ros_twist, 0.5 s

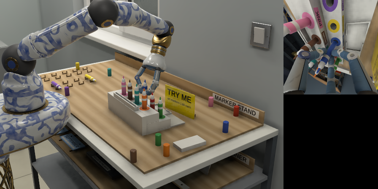R 478 -165 111, -46 -17 -87, 68 -70 -23, 13, tips 0 -20 146, 9 6 144, -10 7 145. Base. Camera -270 -1221 612, 53 77 -37, 82 -57 -2

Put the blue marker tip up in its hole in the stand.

twist: {linear: {x: 0.000, y: 0.000, z: -0.055}, angular: {x: 0.00, y: 0.00, z: 0.00}}
gripper: {position: 0.000}
thumb: {thumb_x: 0.000, thumb_y: 0.000, thumb_z: 0.000}
index: {index_x: 0.000, index_y: 0.000, index_z: 0.000}
middle: {middle_x: 0.000, middle_y: 0.000, middle_z: 0.000}
cmd_vel: {linear: {x: 0.000, y: 0.000}, angular: {z: 0.000}}
